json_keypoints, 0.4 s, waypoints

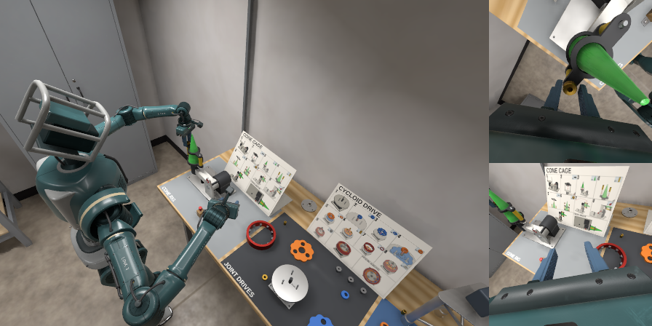R 434 -353 299, 67 46 -58, 56 -83 0, 53. L 549 160 240, -1 0 -100, -92 -40 1, 31. Base. Camera 34 -837 1088, 52 53 -67, 75 -66 5
{"right": {"points": [353.4, -408.2, 368.7, 413.7, -323.0, 299.2, 454.7, -382.9, 299.3]}, "left": {"points": [551.2, 160.3, 360.0, 526.2, 150.2, 240.3, 572.8, 170.7, 239.7]}, "base": [0.0, 0.0, 0.000]}

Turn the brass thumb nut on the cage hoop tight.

{"right": {"points": [353.1, -408.1, 368.2, 413.5, -322.9, 298.8, 454.4, -382.8, 298.8]}, "left": {"points": [551.5, 160.2, 359.7, 535.1, 148.6, 239.9, 564.3, 172.3, 239.5]}}
